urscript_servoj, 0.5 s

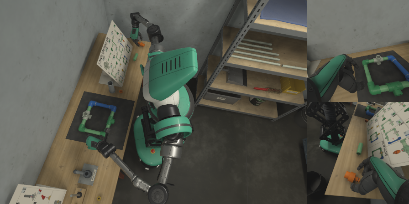R joints 122 108 -133 38 114 -99 -114, 61 -711 38, -37 4 -93, 59 78 -21, 31, tips 15 15 124, 15 78 126, 7 44 74, -10 40 66, -21 39 59. L joints 76 68 -81 123 66 -36 56, 474 93 150, -5 -51 -86, -96 25 -9, 30, tips 15 -16 124, 15 -78 125, 7 -43 74, -10 -40 66, -21 -39 59. Torso joints 242. Base. Camera 259 442 1305, -14 -40 -90, -98 20 7
servoj([2.1354, 1.8831, -2.3174, 0.6713, 1.9945, -1.7323, -1.9909]) # right
rq_move(174) # right
set_thumb([0.015, 0.015, 0.124]) # right
set_index([0.015, 0.078, 0.126]) # right
set_middle([0.007, 0.044, 0.074]) # right
set_ring([-0.010, 0.040, 0.066]) # right
set_little([-0.021, 0.039, 0.059]) # right
servoj([1.3340, 1.1888, -1.4104, 2.1506, 1.1444, -0.6272, 0.9833]) # left
rq_move(175) # left
set_thumb([0.015, -0.016, 0.124]) # left
set_index([0.015, -0.078, 0.125]) # left
set_middle([0.007, -0.043, 0.074]) # left
set_ring([-0.010, -0.040, 0.066]) # left
set_little([-0.021, -0.039, 0.059]) # left
set_torso([0.242])
set_base([0.000, 0.000, 0.0000])

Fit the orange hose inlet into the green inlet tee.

servoj([2.1761, 1.9051, -2.3902, 0.6628, 2.0028, -1.6998, -2.0220]) # right
rq_move(199) # right
set_thumb([0.015, 0.022, 0.124]) # right
set_index([0.015, 0.070, 0.125]) # right
set_thumb([0.015, -0.015, 0.124]) # left
set_middle([0.007, -0.043, 0.073]) # left
set_ring([-0.010, -0.040, 0.065]) # left
